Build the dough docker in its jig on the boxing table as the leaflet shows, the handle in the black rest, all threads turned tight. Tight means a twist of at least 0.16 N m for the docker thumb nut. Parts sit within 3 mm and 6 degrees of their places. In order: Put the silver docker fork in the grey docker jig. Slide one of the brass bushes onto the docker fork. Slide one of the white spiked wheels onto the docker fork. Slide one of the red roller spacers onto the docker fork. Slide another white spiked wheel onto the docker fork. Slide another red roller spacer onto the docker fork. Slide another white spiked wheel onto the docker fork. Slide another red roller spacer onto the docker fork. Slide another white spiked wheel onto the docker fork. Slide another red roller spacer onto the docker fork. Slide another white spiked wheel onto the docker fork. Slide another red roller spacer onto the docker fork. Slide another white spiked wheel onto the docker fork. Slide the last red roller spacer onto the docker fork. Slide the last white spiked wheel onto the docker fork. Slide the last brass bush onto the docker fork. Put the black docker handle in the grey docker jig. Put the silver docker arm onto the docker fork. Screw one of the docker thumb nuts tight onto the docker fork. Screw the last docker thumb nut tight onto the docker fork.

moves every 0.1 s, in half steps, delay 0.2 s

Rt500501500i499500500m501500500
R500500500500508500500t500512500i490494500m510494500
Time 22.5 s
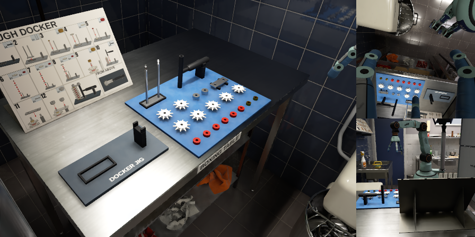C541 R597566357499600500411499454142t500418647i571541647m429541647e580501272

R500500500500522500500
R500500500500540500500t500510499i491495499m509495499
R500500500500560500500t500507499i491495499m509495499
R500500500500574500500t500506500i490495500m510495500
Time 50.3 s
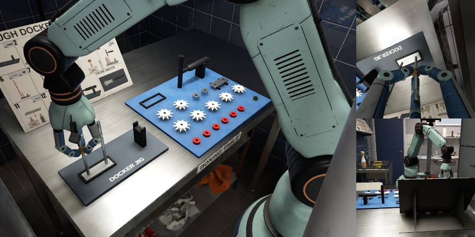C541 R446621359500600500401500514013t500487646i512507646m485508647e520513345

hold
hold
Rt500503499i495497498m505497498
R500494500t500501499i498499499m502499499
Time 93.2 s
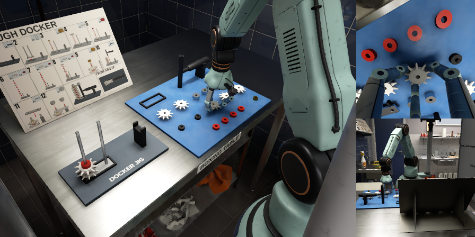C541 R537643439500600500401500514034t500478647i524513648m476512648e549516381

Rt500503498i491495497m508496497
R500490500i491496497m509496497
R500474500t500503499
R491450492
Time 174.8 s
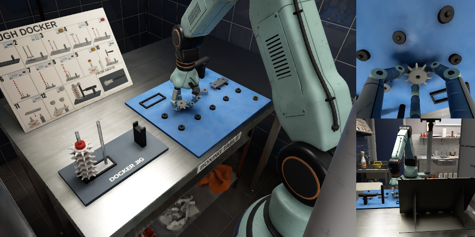C541 R508643438500600500401500514035t500477646i524513647m477512647e537520382

R488434485m504499499
R473414468
R450418444
R431434422
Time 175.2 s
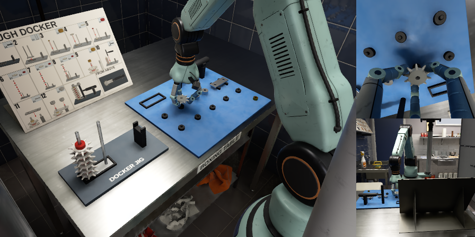C541 R507636437500600500401500514034t500477645i523511646m477511645e538517377

R423440413
R421440412498500499500
R421440412
R420440413
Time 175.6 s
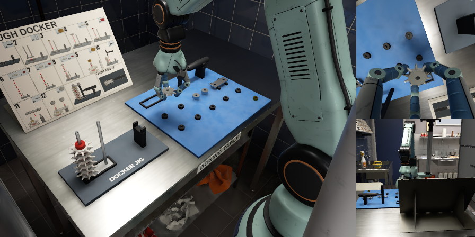C541 R494620422500600501401500514034t500477645i523511646m477511646e539509364

R419444412
R420450413
R422460414
R422470414
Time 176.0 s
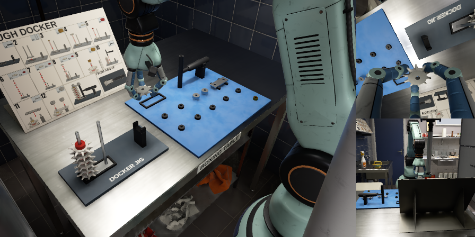C541 R477606403501600501401501514034t500477645i523511646m477511646e539506354

R424480415
R425488416499500502500
R428496420
R430498424
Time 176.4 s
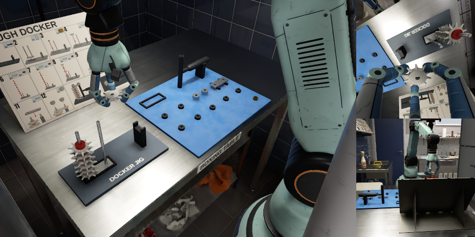C541 R460599384501600501401501514034t500477645i523511646m477511646e534507349

R449500443
R469502463
R483500482
R491500492
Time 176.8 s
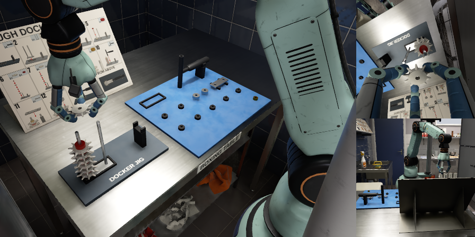C541 R446599368501600501401501514034t500477645i523511646m477511646e527510346

hold
hold
R500500500
hold
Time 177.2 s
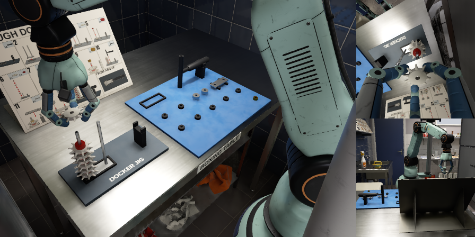C541 R444599365500600500401500514034t500477645i523511646m477511646e525510346

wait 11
R506508487
R509516475
R511520472
R512522474
R508518484
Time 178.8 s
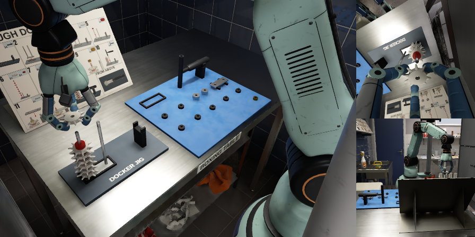C541 R445600363500600500401500514034t500477645i523511646m477511646e526510345

R502514494
R499512502
R498514503
R498520503
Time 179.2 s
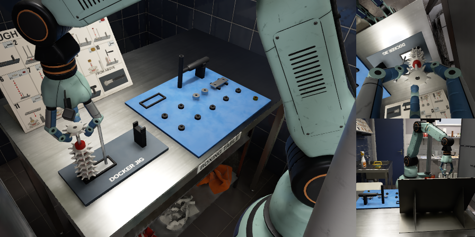C541 R446604359500600500401500514034t500477645i523511646m477511646e526509344

R499528502
R502540501
R501542498
R501526498
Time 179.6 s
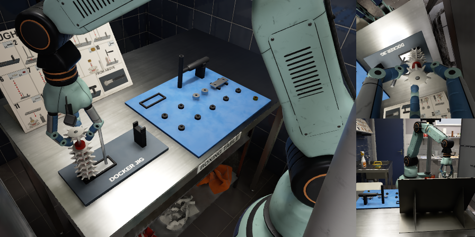C541 R446609360500600500401500514034t500477645i523511646m477511646e524510344

R500510500
hold
hold
hold
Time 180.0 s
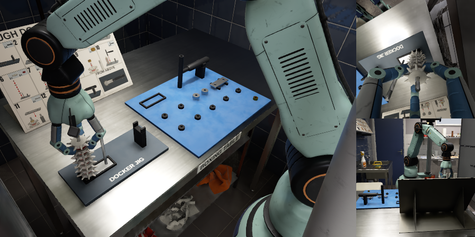C541 R446615359500600500401500514034t500477645i523511646m477511646e522512345

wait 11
Rt500499500i496500499
Rt500496501i499502500m501502500
Rt500491502i505505501m496505501
Rt500488502i508507501m492507501
Ri509506501m492506501
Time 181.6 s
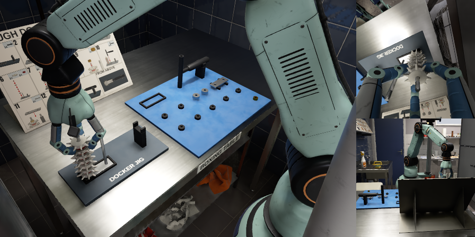C541 R446615359500600500401500514036t500474645i524512646m476512646e522512345

Rt500495500i505504500
Ri502501500
hold
R500496500
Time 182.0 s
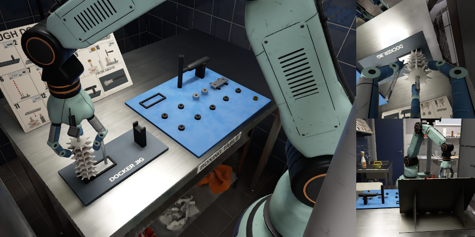C541 R446615359500600500401500514057t500463647i532518647m468518647e522512345

R500478500
R502456501
R511424505
R525404516
R562434544
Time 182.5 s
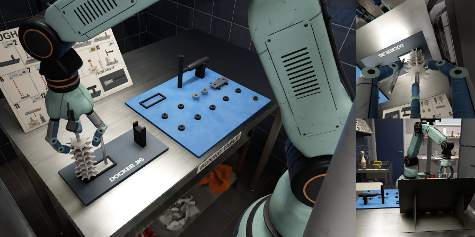C541 R446610360500600500401500514058t500463647i532518647m468519647e524510344

R593476569
R608500579
R610508580
R610514580
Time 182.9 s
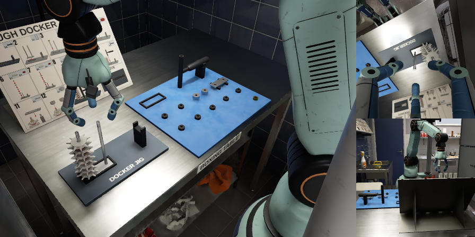C541 R458597369500600500401500514058t500463647i532518647m468519647e537504344

R610520580
R610526580
R608530579
R608532579
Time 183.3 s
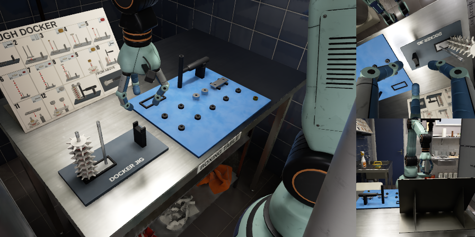C541 R482599386499600500401499514058t500463647i532518647m468519647e550501343

R608532579
R608532579
R608532579
R608532579
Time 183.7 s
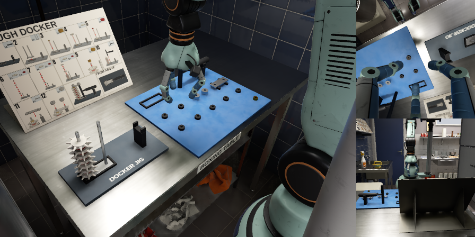C541 R506606403499600499401499514058t500463647i532518647m468519647e554500344

R608532579
R608532579
R610532580
R607532581
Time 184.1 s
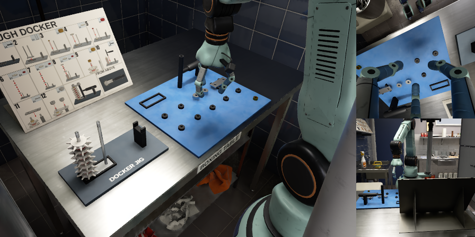C541 R529612420499600499401499514058t500463647i532518647m468519647e554502352

R607532581
R608534579
R608536579
R603540576
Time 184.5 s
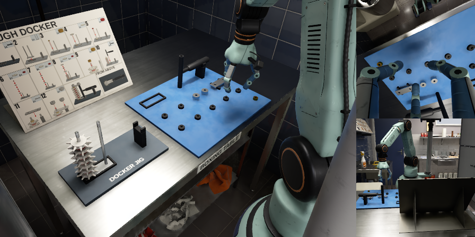C541 R552619438499600500401499514058t500463647i532518647m468519647e557506366

R592546568
R560548543
R524542518
R506528506
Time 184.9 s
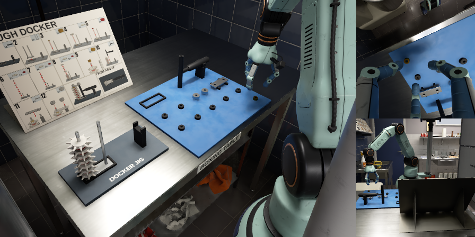C541 R574627454499600500401499514058t500463647i532518647m468519647e565514383

R502516501
R502508501
hold
hold
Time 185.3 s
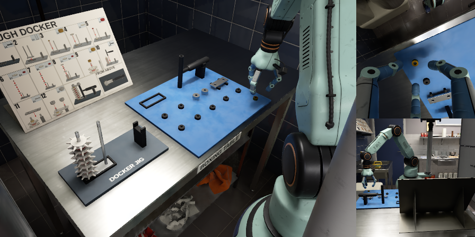C541 R577633456500600500401500514058t500463647i532518647m468519647e566518387

hold
R500510500t500512500i490494500m511494500
R503524499
R503536499t500512500i489494500m511493500
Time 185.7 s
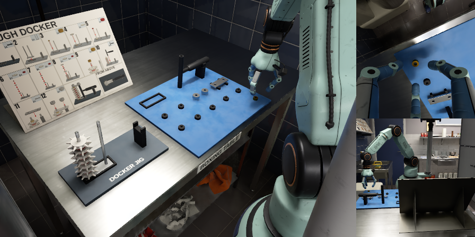C541 R577634456500600501401500514057t500464647i531518647m468518647e566518387

R502540501t500504499i495497499m505497498
R500536500t500503500i497498500m503498500
R498526499t500503499i496498498m504498498
R500514500t500499500i500501500m499500500
